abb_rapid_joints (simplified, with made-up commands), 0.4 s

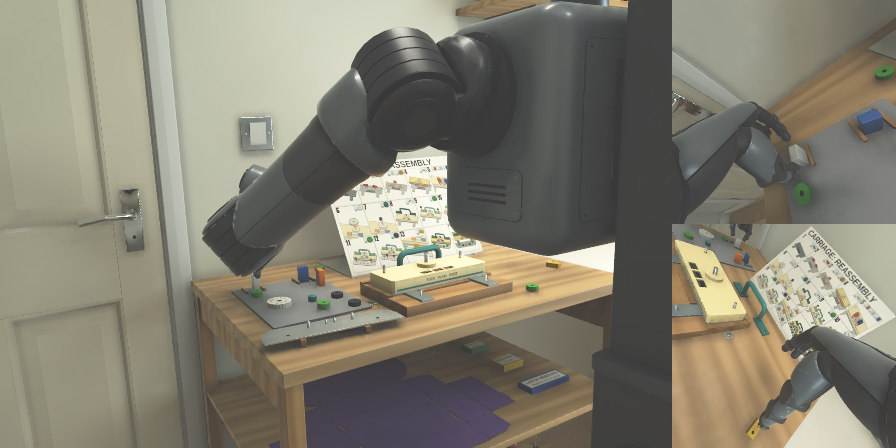R joints 48 109 -69 112 121 -31 -31, 499 -437 124, 0 0 -100, 85 52 -1, 96, tips 16 -9 123, 29 103 124, 6 103 125, -18 103 121. L joints 42 33 -40 78 24 -67 47, 717 191 58, 0 1 -100, -99 -11 0, 22, tips 17 -20 124, 26 -73 125, 6 -44 75, -13 -40 67. Torso joints 678. Base. Camera -366 546 356, 87 -46 -18, -47 -88 -4
T_ROB_R: MoveAbsJ [48.2,109.4,-68.8,112.3,120.6,-31.1,-30.6], v10, fine, tool0;
T_ROB_R: g_MoveTo 95.8;
T_ROB_R: Set_thumb [16.2,-9.2,123.0];
T_ROB_R: Set_index [28.8,103.0,124.4];
T_ROB_R: Set_middle [5.6,103.2,124.5];
T_ROB_R: Set_ring [-17.7,103.4,120.7];
T_ROB_L: MoveAbsJ [42.3,32.6,-40.0,77.9,24.3,-67.0,47.5], v10, fine, tool0;
T_ROB_L: g_MoveTo 22.1;
T_ROB_L: Set_thumb [16.9,-19.7,123.8];
T_ROB_L: Set_index [25.9,-72.7,125.0];
T_ROB_L: Set_middle [5.6,-43.7,74.9];
T_ROB_L: Set_ring [-13.1,-40.2,67.0];
Set_torso [678.3];
Set_base [0.0,0.0,0.0];

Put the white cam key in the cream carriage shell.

T_ROB_R: g_MoveTo 95.0;
T_ROB_R: Set_thumb [16.4,-9.1,123.1];
T_ROB_R: Set_index [28.6,102.9,124.4];
T_ROB_R: Set_middle [5.6,103.3,124.5];
T_ROB_R: Set_ring [-17.4,104.0,120.6];
T_ROB_L: MoveAbsJ [41.8,32.0,-40.5,76.7,23.5,-65.5,47.7], v30, fine, tool0;
T_ROB_L: g_MoveTo 21.5;
T_ROB_L: Set_thumb [17.0,-19.8,123.8];
T_ROB_L: Set_index [25.8,-72.7,124.6];
T_ROB_L: Set_middle [5.6,-43.5,75.1];
T_ROB_L: Set_ring [-13.1,-40.2,66.4];
